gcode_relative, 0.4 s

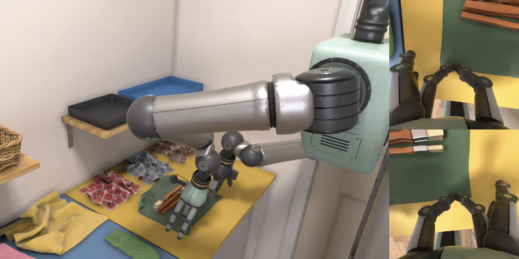R 425 -85 843, 21 -5 -98, -1 -100 5, 0, tips 0 -7 145, 23 84 143, 0 5 148, -23 85 143. L 422 104 842, 21 4 -98, 8 -100 -2, 0, tips 0 9 144, 23 -80 145, 0 -2 147, -23 -83 143. Base. Camera -24 854 1549, 47 -79 -41, -84 -54 8

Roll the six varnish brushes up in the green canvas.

T1 G91 G1 X2.9 Y-0.2 Z5.7
T1 M100 (thumb) 0.0 -0.5 -0.7
T1 M100 (index) 0.0 -2.3 0.3
T1 M100 (middle) 0.0 -0.7 0.0
T1 M100 (ring) 0.0 -0.3 0.0
T2 G91 G1 X2.3 Y0.3 Z6.9 A0.0 B0.0 C0.0 S0.6
T2 M100 (thumb) 0.0 2.6 -0.1
T2 M100 (index) 0.0 8.1 3.4
T2 M100 (middle) 0.0 -5.8 1.8
T2 M100 (ring) 0.0 7.4 3.3
